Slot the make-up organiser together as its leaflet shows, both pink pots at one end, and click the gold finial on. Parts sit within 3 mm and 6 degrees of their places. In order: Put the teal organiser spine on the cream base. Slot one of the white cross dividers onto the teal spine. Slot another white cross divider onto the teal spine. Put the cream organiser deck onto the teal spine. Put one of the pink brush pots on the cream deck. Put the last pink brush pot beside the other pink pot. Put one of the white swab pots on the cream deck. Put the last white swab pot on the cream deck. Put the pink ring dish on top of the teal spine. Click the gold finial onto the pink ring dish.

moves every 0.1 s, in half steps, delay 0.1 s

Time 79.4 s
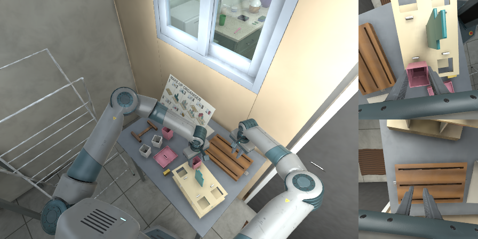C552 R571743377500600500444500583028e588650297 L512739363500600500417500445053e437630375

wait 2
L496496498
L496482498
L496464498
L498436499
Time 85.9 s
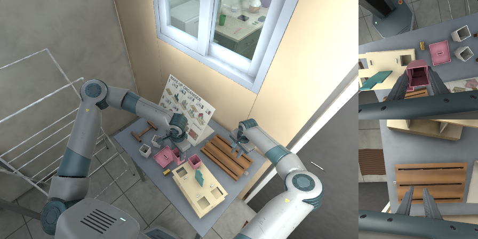C552 R571743377500600500444500583028e588650297 L490719361500600500440499580051e411627382

L511532456
L504530479
L498520495
hold
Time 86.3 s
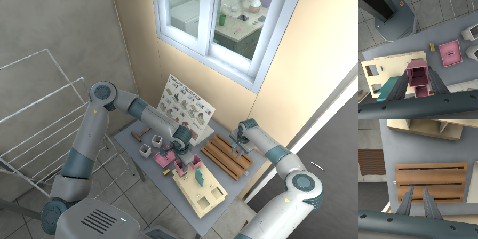C552 R571743377500600500444500583028e588650297 L494724352500600500444500583051e419629381

hold
hold
hold
L498500499
L498504499e503498499
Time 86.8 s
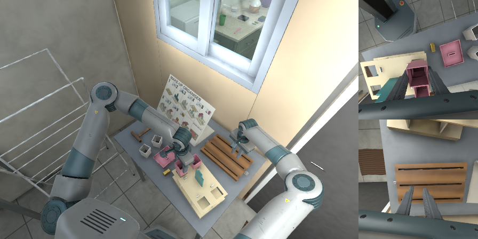C552 R571743377500600500444500583028e588650296 L494725352500600500444500583051e419630382

L496508498e504502500
L496510498
L497512496
L498514499
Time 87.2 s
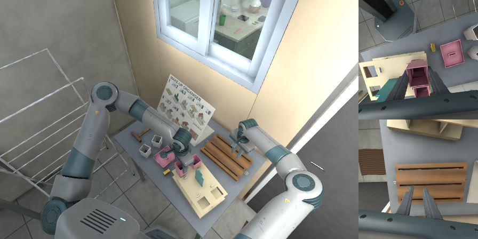C552 R571743377500600500444500583028e588650297 L493727351500600500444500583051e419630381

L498512499
L498512499
L497512496
L496512498
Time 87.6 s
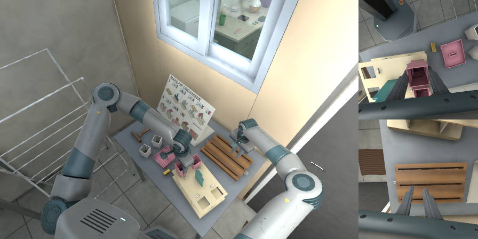C552 R571743377500600500444500583028e588650297 L494730352500600500444500583051e420632382

L496512498
L498512499
L498512499
L498512499
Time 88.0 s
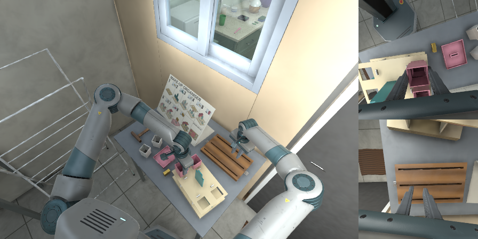C552 R571743377500600500444500583028e588650297 L493732351500600500444500583051e420633382

L498512499
L496512498
L496512498
L496512498
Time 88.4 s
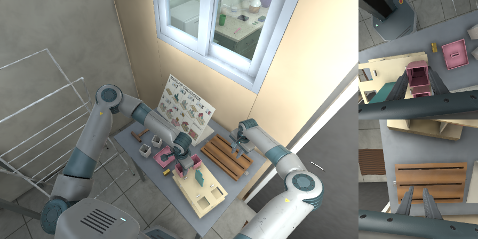C552 R571743377500600500444500583028e588650297 L494734351500600500444500583051e421635383

L498512499
L498512499
L498512499
L498512499
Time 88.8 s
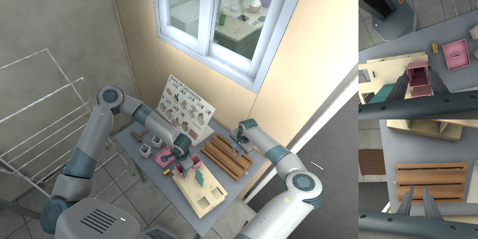C552 R571743377500600500444500583028e588650297 L493737352500600500444500583051e422637383

L498512499
hold
hold
L496502498500502500500
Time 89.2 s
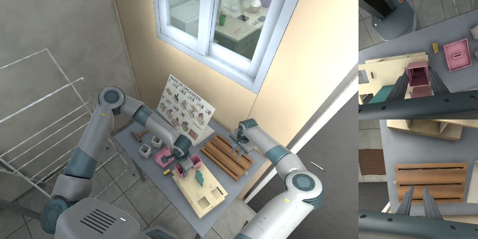C552 R571743377500600500444500583028e588650297 L494739352500600500444500583051e422638383

hold
hold
L498498499500500500500
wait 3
L496498498500500500517
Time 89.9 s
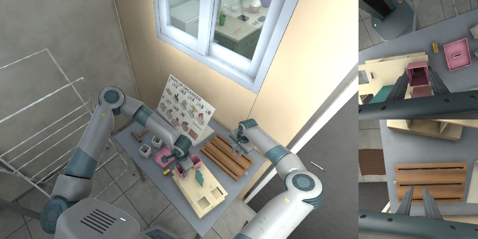C552 R571743377500600500444500583028e588650297 L494739352500600500445500583051e422638383

hold
hold
hold
L498498499
L498490499
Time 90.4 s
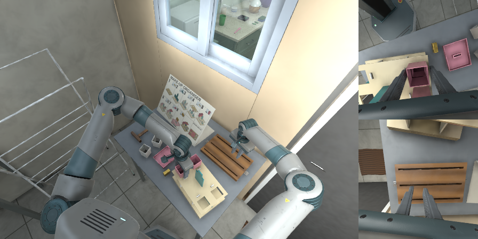C552 R571743377500600500444500583028e588650297 L493739352500600500445500583068e422638383

L499476497
L497450496
L496424498
L488416505500508500500
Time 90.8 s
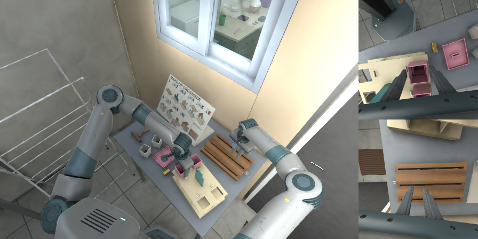C552 R571743377500600500444500583028e588650297 L494734351500600500445500583068e421636383

L478426513500522500500
L447446534500538500500e429484507
L417464559500552500500e394500516
L392486576500558500500e370520522
